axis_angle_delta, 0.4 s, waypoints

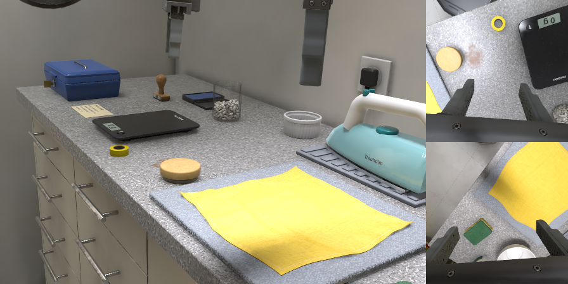R 598 63 266, 0 0 -100, 0 100 0, 110. L 314 453 216, -7 -4 -100, -38 92 -1, 64. Camera 610 -489 352, -20 93 -32, 97 23 3

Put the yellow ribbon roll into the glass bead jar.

right position: 0.0 -0.1 0.0; rotation: 0.53 -0.85 0.05 0.1
left position: -6.9 -2.9 -12.5; rotation: -0.10 0.12 0.99 26.0
